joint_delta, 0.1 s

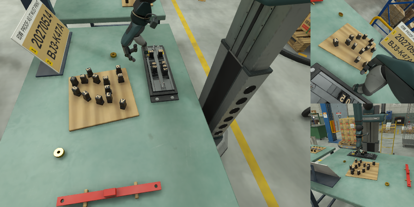R joints 4 58 126 -21 5, 413 -6 109, -34 8 -94, 93 -14 -35, 22, tips 15 21 125, 15 72 125, 7 44 72. Torso joints 930. Base. Camera 508 550 555, -18 -57 -80, -97 25 4

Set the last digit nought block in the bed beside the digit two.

R483509386632575501t500500500i500500500m499499502 B500500500
